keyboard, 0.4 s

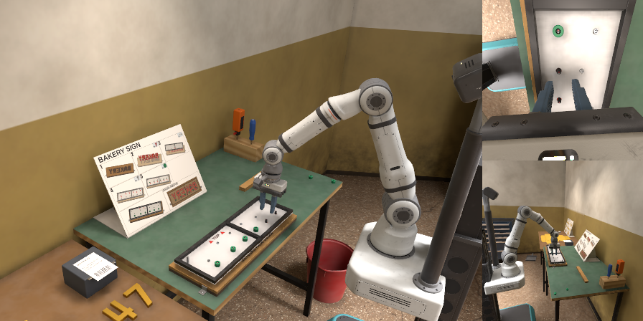R 144 854 1321, -1 100 0, -87 -1 49, 30. Base. Camera 1762, 3 45 89, 100 -6 0

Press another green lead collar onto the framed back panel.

> d55 f10 w95 e1
